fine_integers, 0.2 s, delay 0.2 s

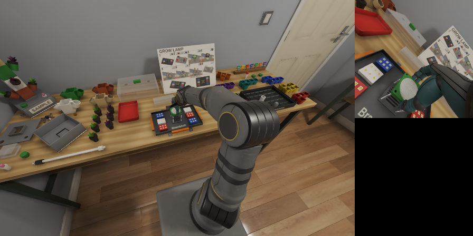R 533 5 83, 2 0 -100, 100 2 2, 55, tips 12 5 104, 18 72 105, 4 73 105. Base. Camera 16 138 604, 65 -18 -74, -26 -96 0
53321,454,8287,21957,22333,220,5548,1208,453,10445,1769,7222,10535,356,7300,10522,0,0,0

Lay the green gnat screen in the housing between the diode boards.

53373,338,7721,21816,22377,424,4049,1324,1737,10400,1750,6398,10496,365,6890,10493,8,1,-1
